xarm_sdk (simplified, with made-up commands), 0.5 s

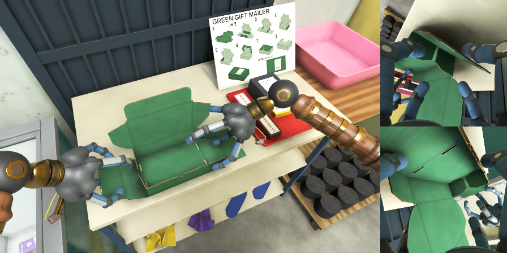R 705 -117 904, 28 72 -63, -11 68 73, 161, tips 0 -90 178, 91 0 179, 0 91 179, -90 0 179. L 741 187 922, 13 -55 -82, 25 82 -51, 89, tips 0 55 179, 54 0 179, 0 -54 179, -54 0 179. Base. Camera 362 152 1530, 53 -32 -78, -53 -85 0
right.set_servo_cartesian([705.0, -116.8, 904.2, 130.9, 15.5, 171.7])
right.set_gripper_position(699)
right.move_thumb(0.0, -89.7, 178.5)
right.move_index(90.9, 0.0, 178.7)
right.move_middle(0.1, 90.6, 179.1)
right.move_ring(-90.5, 0.2, 179.1)
left.set_servo_cartesian([740.7, 186.6, 922.4, -148.1, 14.4, 171.9])
left.set_gripper_position(388)
left.move_thumb(0.0, 54.7, 179.0)
left.move_index(54.2, -0.4, 178.6)
left.move_middle(-0.1, -54.1, 178.8)
left.move_ring(-54.4, -0.2, 179.0)
base.move(0.0, 0.0, 0.0)

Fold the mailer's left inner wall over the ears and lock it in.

right.set_servo_cartesian([705.3, -116.7, 897.1, 130.3, 14.9, 171.6])
right.set_gripper_position(788)
right.move_thumb(0.0, -109.6, 175.5)
right.move_index(90.2, -0.9, 179.0)
right.move_middle(0.1, 91.0, 179.1)
right.move_ring(-89.8, 0.3, 178.7)
left.set_servo_cartesian([730.5, 118.0, 971.5, -147.8, 16.3, 172.1])
left.set_gripper_position(387)
left.move_thumb(0.0, 53.9, 179.0)
left.move_index(54.5, -0.4, 178.7)
left.move_middle(-0.1, -54.5, 178.9)
left.move_ring(-54.2, -0.2, 178.7)
